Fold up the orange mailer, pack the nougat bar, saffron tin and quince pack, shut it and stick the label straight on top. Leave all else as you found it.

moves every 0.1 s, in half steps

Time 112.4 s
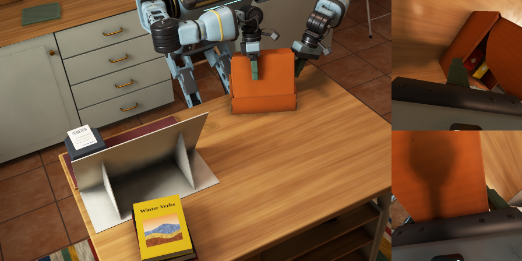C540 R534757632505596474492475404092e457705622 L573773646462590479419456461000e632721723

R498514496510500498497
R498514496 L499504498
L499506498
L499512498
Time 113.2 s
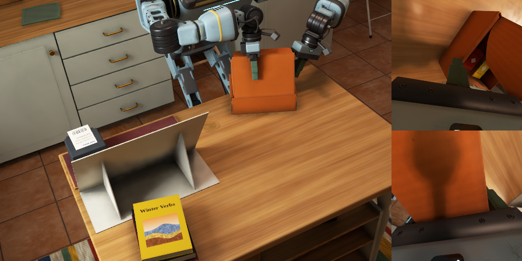C540 R534757632505597477493478403089e457705622 L573773646461590480419456461000e632721723

R497516495504500498521
hold
hold
hold
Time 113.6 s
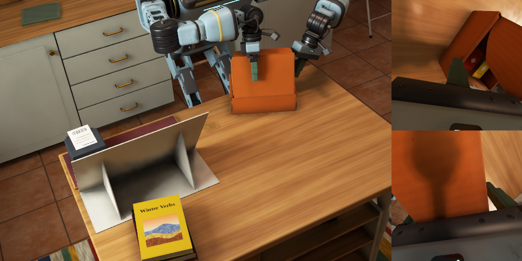C540 R534757632505597477493477403110e457705622 L573773646461590480419456461000e632721723

R499506494
R498486492
R498460490505500497500
R496430491511500499500
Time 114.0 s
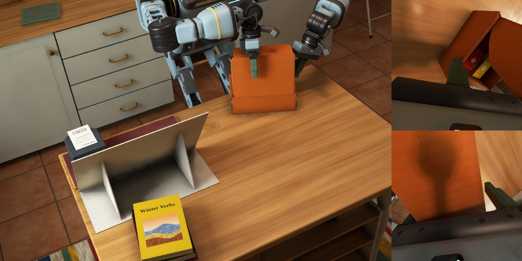C540 R533751631505598480492480402110e456704622 L573773646461590480419456461000e632721723

R494412492515500504497e493456508
R490402494516498506500
R479404499514498507479e493448512
R461416505513496505500e468442513
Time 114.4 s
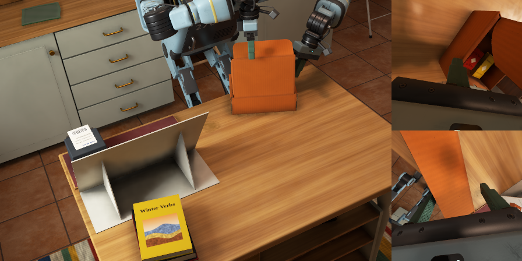C540 R529729631502600491494491401086e454693624 L573773646461590480419456461000e632721723

R448434507510496502477e455458508
R451454508505496502500e460478504
R463470506503496501500
R481486502
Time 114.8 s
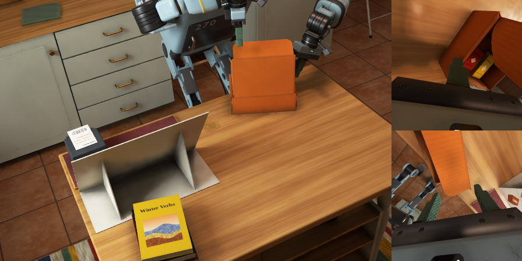C540 R520720633502600495497495400070e446687625 L573773646461590480419456461000e632721723

hold
hold
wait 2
R503502496
R503504496
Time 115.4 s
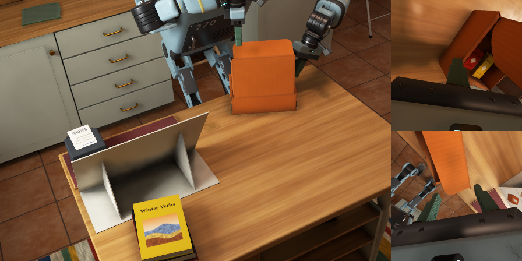C540 R520720632501600495497495400070e445687625 L573773646461590480419456461000e632721723

R503504496
hold
hold
R500500522503502501485
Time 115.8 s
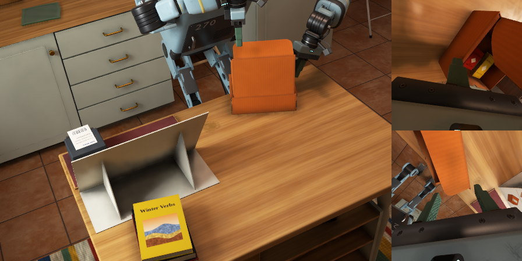C540 R520720633501600495497495400070e445687625 L573773646461590480419456461000e632721723

R497500550503502501461
R499502572
R497506583503502501460e512484507
R497522588504504500500e514488507
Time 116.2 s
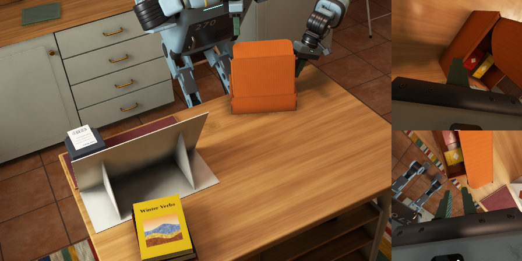C540 R519721650501600497495497400014e447685626 L573773646461590480419456461000e632721723

R498546580504504500486
R499572558505504502500
R501592535505504502495
R500602524504504500500e513548485
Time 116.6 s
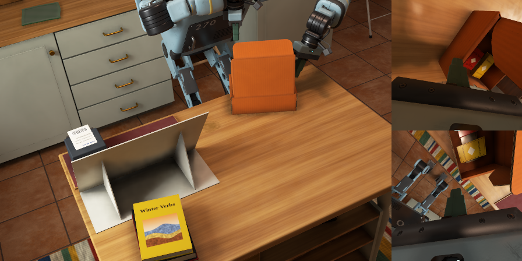C540 R519738662500600500492500400000e451689625 L573773645461590480419456461000e632721723

R500604520e511548486
R501602511502502499500e510546489
R502598504
R500598500503500501500
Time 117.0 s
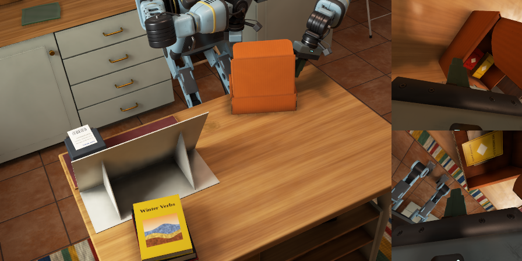C540 R519760664500600501491501400000e454700622 L573773645461590480419456461000e632721723

R501596497
R501582493
R499564489e498532496
R498538477
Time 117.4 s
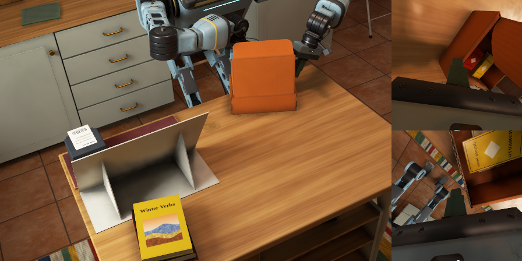C540 R519777663499600501491501400000e455710621 L573773645461590480419456461000e632721723

R495514462
R493502452
R492500446
R494502445
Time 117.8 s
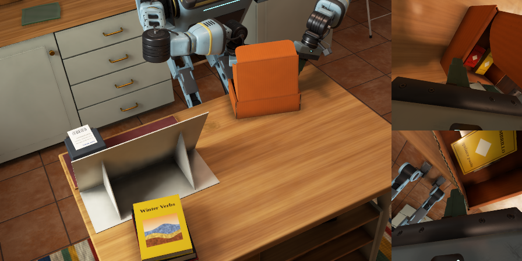C540 R517777652500600501491501400000e448712620 L573773645461590480419456461000e632721723

R496502444
R498502445
R501502446
R504502452e484496499
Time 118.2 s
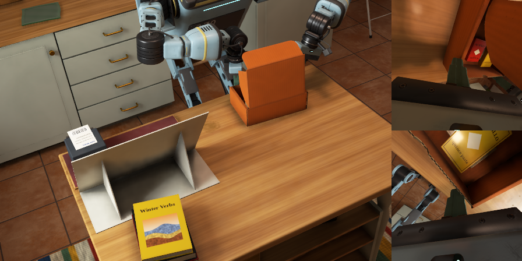C540 R517778641500600501491501400000e443713620 L572773645461590479419456461000e632721723

R503500461e491494500
R502500477e496494500
R500502491
hold
hold
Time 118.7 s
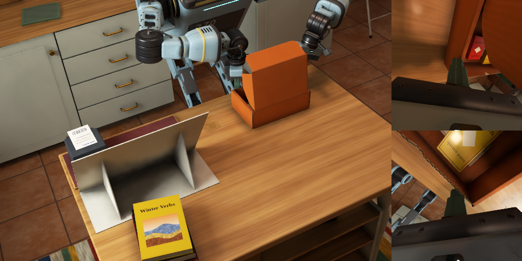C540 R517778637500600501491501400000e442712620 L572773645461590479420456461000e632721723

R500476504
R498448510499500498520
R502422510497500499500
R507406506497500499537
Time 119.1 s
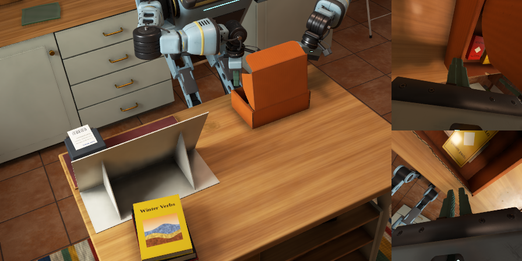C540 R517767638500600500491500400018e442707620 L572773645461590479419456461000e632721723

R512396503496500497500e505440511
R514394502495502498529
R514394502496502500500
R515394499497500499525
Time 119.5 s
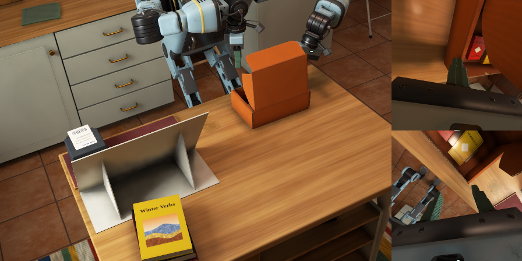C540 R520744639502600497490497401061e443694623 L572773645461590479419456461000e632721723

R522398490496500497500e518448518
R532404478495500498510e527450520
R546428458e542466518
R558460439500500500504e553486513
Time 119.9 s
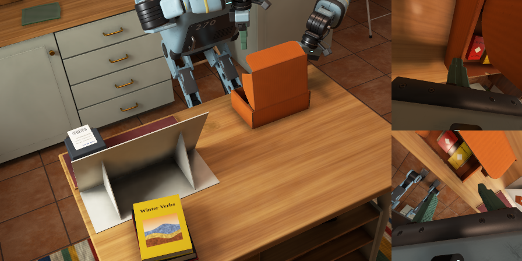C540 R527723634503600494490494401085e450684627 L572773645461590479419456461000e632721723

R554500432
R543532437
R531544448
R521540461
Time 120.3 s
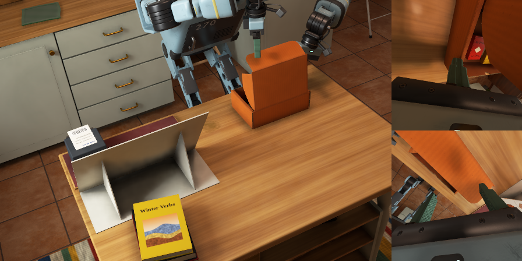C540 R536727621503600495490495401089e459688627 L572773645461590479419456461000e632721723

R511526477
hold
hold
hold
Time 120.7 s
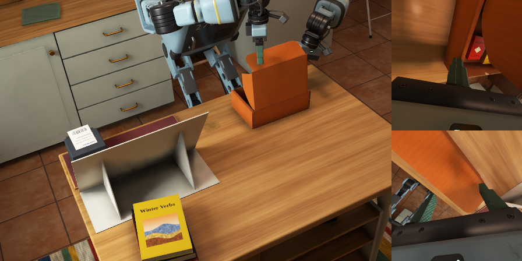C540 R537730619503600494490494401089e460690626 L572773645461590479419456461000e632721723

hold
hold
R500500500
R501500502
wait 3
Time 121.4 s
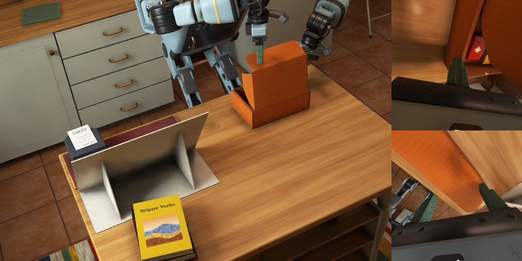C540 R537730619503600494490494401089e459690626 L572773645461590479419456461000e632721723

R501512497 L511492499502502499500
R501522497 L521468492499502503500
R502524499500502500500 L527438472494502512500
R500522500 L527426459492504517500
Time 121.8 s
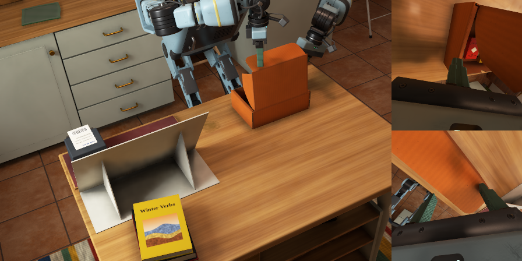C540 R537733619503600494490494401089e459691626 L576766642457588479421452462000e632720724

L517434457492506517500
R501510497 L502452462495504513500e490488478
L486474471497502508500
R500510500 L476492483
